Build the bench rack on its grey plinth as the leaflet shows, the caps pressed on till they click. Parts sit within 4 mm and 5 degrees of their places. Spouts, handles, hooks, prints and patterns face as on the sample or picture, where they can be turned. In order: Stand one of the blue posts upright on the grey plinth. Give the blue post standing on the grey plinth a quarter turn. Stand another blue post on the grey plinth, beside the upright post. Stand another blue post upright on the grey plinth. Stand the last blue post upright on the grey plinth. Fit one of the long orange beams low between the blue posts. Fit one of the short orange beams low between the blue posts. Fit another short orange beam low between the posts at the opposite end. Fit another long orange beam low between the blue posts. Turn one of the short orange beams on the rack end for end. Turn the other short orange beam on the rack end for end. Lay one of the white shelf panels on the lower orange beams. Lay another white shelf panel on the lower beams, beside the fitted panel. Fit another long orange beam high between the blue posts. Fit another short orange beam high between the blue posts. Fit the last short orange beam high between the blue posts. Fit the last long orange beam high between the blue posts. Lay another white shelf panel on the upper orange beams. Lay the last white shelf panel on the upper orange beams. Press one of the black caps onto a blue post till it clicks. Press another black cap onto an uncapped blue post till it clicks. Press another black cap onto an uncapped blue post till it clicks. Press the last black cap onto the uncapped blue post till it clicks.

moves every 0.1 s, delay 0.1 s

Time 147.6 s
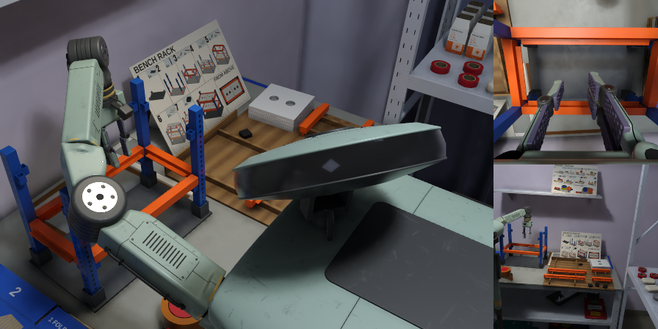C539 R427691500514598490440501420036e435662423

B500540500
B500538500
B500534500
B500530500
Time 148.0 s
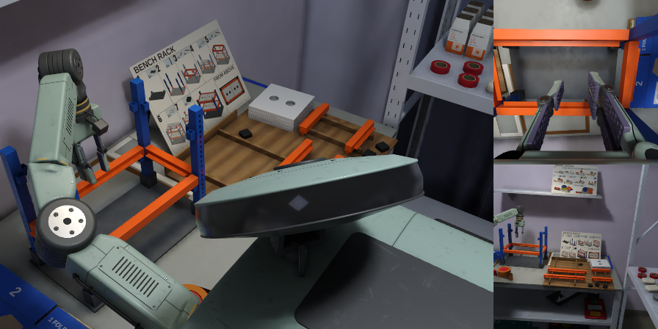C539 R417691485515598490440501420036e426662409

B499525500
B499520500
B500514500
B500508500
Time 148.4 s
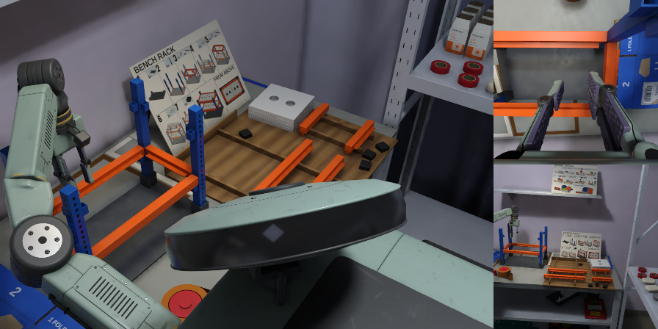C539 R411691476515598490440501420036e420662399

hold
hold
hold
hold
